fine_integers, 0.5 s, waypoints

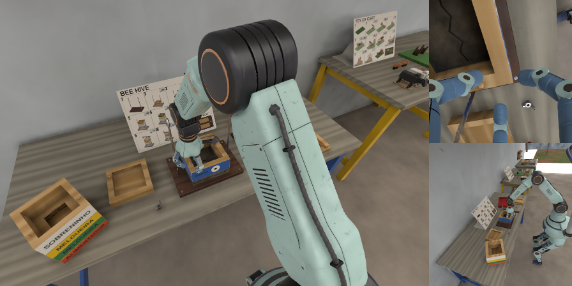R 485 -17 889, 1 0 -100, -61 80 -1, 47, tips 0 -32 147, 27 16 146, -27 15 146. Base. Camera 40 167 1521, 57 -37 -74, -54 -84 0
48496,-1714,88936,-10038,29707,-54,4709,0,-3179,14696,2725,1565,14621,-2738,1542,14606,0,0,0

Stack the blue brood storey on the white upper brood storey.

48172,-1772,84520,-10064,29738,-5,4743,0,-3177,14701,2713,1569,14627,-2767,1555,14615,12,0,0
